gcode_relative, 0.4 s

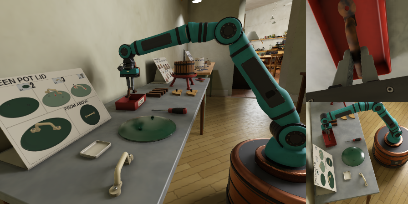R 769 -506 112, 0 0 -100, 85 -53 0, 13. Camera 924 527 319, -27 -92 -28, -96 29 -5

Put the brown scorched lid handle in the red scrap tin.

G91 G1 X1.8 Y2.8 Z-10.2 A0.0 B0.0 C0.0 S0.0
